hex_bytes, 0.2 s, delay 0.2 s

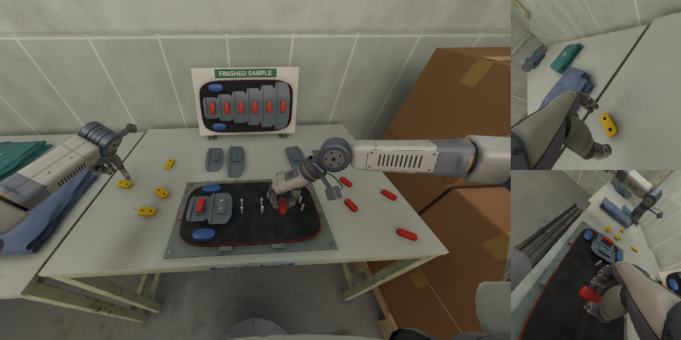R 84 451 312, 0 100 -1, -100 0 8, 19, tips 15 27 125, 24 61 126, 6 60 125, -10 42 56, -22 42 51. L -525 464 460, 1 100 0, 93 -1 -38, 72, tips 15 -3 124, 24 -90 126, 7 -90 125, -10 -40 66, -22 -40 59. Base. Head -4 44. Camera 539, 0 69 72, 100 0 0

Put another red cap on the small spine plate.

7D1A5B80A8057FC79DF458008008008008008008008008008008008008008008007FC7F28107F880F7FA3F6800800800800800800800800800800800800800800800800800800800800
